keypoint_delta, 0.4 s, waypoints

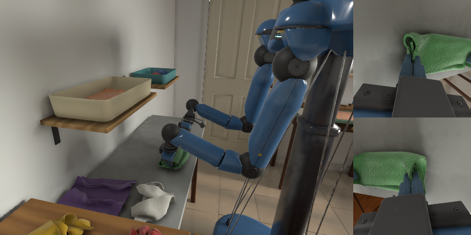R 40 537 1017, -25 90 -35, 20 40 89, 6. L -19 538 822, -2 90 43, 32 -40 86, 6. Base. Camera 577, 1 35 94, 100 -2 0

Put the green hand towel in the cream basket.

R491467489486500513481494504 L503466489473501497476496504 B500500500
